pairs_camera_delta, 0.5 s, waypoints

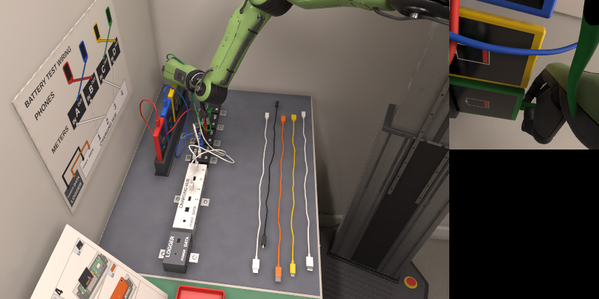R -141 -253 1150, -1 -46 89, -97 -22 -12, 0, tips 11 41 104, 19 55 109, 7 45 62, -10 43 55. Base. Camera 824, 0 -69 -73

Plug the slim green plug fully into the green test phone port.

position x=+1 y=+4 z=+2 rotation rx=-0.3 ry=+0.2 rz=-0.5 thumb thumb_x=+9 thumb_y=+16 thumb_z=-9 index index_x=+4 index_y=-18 index_z=-13 middle middle_x=+0 middle_y=+0 middle_z=+0 ring ring_x=+0 ring_y=+0 ring_z=+0
